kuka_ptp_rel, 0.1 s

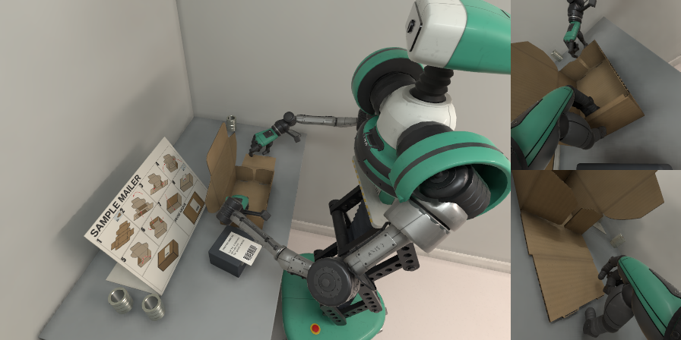R joints -21 29 20 92 82 -46 -78, 386 -399 11, 34 2 -94, 77 57 29, 35, tips 15 13 111, 15 82 113, 6 44 74, -10 40 66, -21 39 60. L joints 41 24 -60 78 81 -62 -63, 428 -10 53, 1 -7 -100, 11 99 -7, 5, tips 16 -33 124, 23 -53 123, 6 -53 123, -10 -44 55, -22 -42 51. Torso joints 411. Base. Camera 370 601 878, 2 -72 -69, -100 -4 2

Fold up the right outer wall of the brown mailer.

R: PTP_REL {A1 -0.16, A2 -0.05, A3 -0.15, A4 0.51, A5 -0.39, A6 0.17, A7 0.54}
R: GRIP(36.4)
L: GRIP(0.0)
